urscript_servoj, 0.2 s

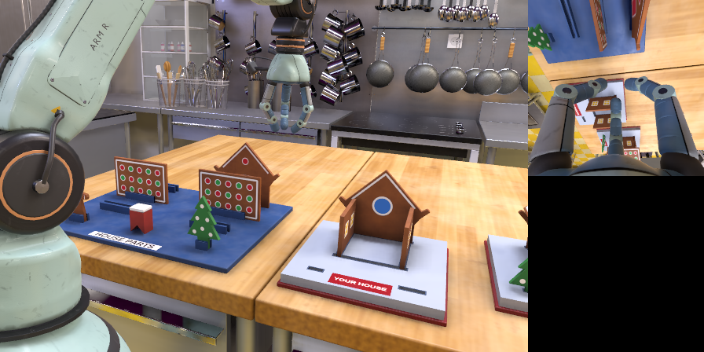R joints 16 22 77 3 75 19, 512 -143 233, -1 2 -100, 81 -59 -2, 30, tips 0 -23 147, 20 11 146, -20 11 147. Torso joints 287. Base. Camera -362 -467 385, 88 37 -28, 40 -92 3
servoj([0.2875, 0.3858, 1.3413, 0.0559, 1.3117, 0.3332])
rq_move(201)
set_thumb([0.000, -0.023, 0.147])
set_index([0.020, 0.011, 0.146])
set_middle([-0.020, 0.011, 0.147])
set_torso([0.287])
set_base([0.000, 0.000, 0.0000])

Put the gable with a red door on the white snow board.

servoj([0.2213, 0.4013, 1.2777, 0.0431, 1.3508, 0.2384])
set_index([0.019, 0.011, 0.146])
set_base([0.000, 0.000, -0.0001])
